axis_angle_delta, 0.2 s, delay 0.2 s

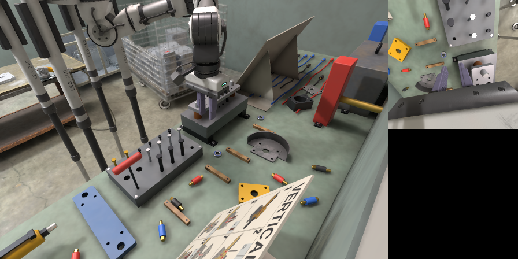R 733 -135 994, 0 1 -100, -97 25 0, 27. Base. Camera 966 -596 1343, -41 67 -62, 87 48 -5

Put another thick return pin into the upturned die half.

position: -3.6 -8.0 -1.4; rotation: -0.78 -0.57 -0.24 0.2
base: 0.0 0.0 0.0
